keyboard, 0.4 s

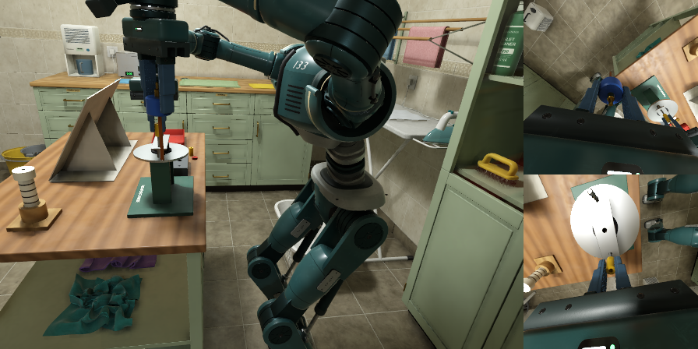R -256 240 821, 1 100 0, 98 -1 19, 15. L -159 112 523, -1 100 -1, -73 0 68, 39. Base. Camera 469, 2 40 92, 100 -6 0

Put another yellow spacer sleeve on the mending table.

R> a4 r50 w11 x15 L> x39
